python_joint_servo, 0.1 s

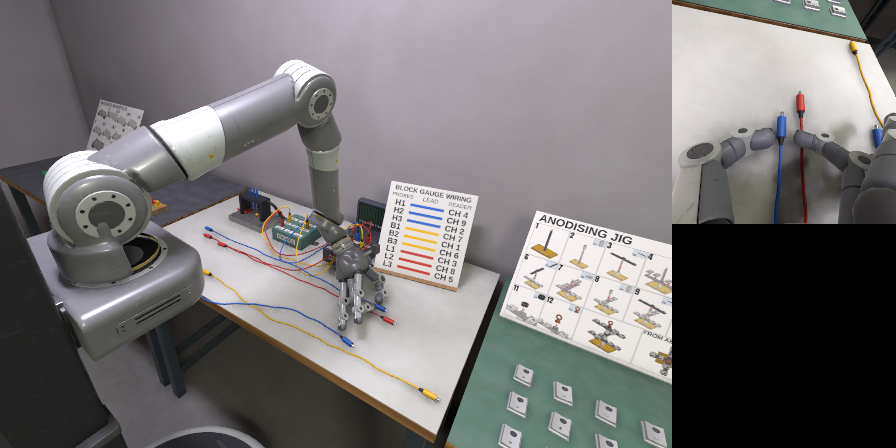R joints 13 66 14 98 -101 71 -141, 559 -217 11, -8 -73 -68, -99 -3 15, 22, tips 0 -23 158, 30 125 157, 0 22 160, -30 124 158. Torso joints 849. Camera -100 -551 667, 70 52 -49, 61 -79 4
arm.servo_j([0.228, 1.156, 0.238, 1.705, -1.763, 1.244, -2.463])
arm.gripper.move(0.022)
arm.move_thumb(0.000, -0.023, 0.158)
arm.move_index(0.030, 0.125, 0.157)
arm.move_middle(0.000, 0.022, 0.160)
arm.move_ring(-0.030, 0.124, 0.158)
torso.move(0.849)

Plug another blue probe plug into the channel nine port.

arm.servo_j([0.228, 1.156, 0.239, 1.705, -1.762, 1.243, -2.463])
arm.move_thumb(0.000, -0.024, 0.158)
arm.move_ring(-0.030, 0.125, 0.157)
